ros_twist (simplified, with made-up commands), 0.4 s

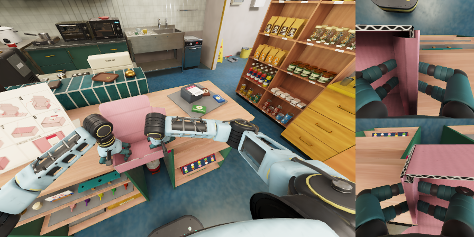R 471 -68 891, 34 -11 -93, -2 99 -13, 3, tips 19 -10 107, 19 9 106, -19 9 105, -19 -10 107. L 460 149 870, 0 7 -100, -4 100 7, 26, tips 19 6 110, 19 -36 118, -19 -37 119, -19 7 109. Base. Head -20 45. Camera 127 -27 1386, 67 -24 -71, -34 -94 0

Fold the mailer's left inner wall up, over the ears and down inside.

right_twist: {linear: {x: 0.000, y: -0.001, z: 0.000}, angular: {x: 0.00, y: 0.00, z: 0.00}}
right_gripper: {position: 0.000}
right_thumb: {thumb_x: 0.000, thumb_y: 0.000, thumb_z: 0.000}
right_index: {index_x: 0.000, index_y: 0.000, index_z: 0.000}
right_middle: {middle_x: 0.000, middle_y: 0.000, middle_z: 0.000}
right_ring: {ring_x: 0.000, ring_y: 0.000, ring_z: 0.000}
left_twist: {linear: {x: 0.001, y: 0.002, z: 0.001}, angular: {x: -0.51, y: -0.01, z: 0.00}}
left_gripper: {position: 0.000}
left_thumb: {thumb_x: 0.000, thumb_y: -0.028, thumb_z: -0.021}
left_index: {index_x: 0.000, index_y: 0.067, index_z: -0.026}
left_middle: {middle_x: 0.000, middle_y: 0.066, middle_z: -0.022}
left_ring: {ring_x: 0.000, ring_y: -0.024, ring_z: -0.027}
cmd_vel: {linear: {x: 0.000, y: 0.000}, angular: {z: 0.000}}
head: {pan: 0.00, tilt: 0.00}
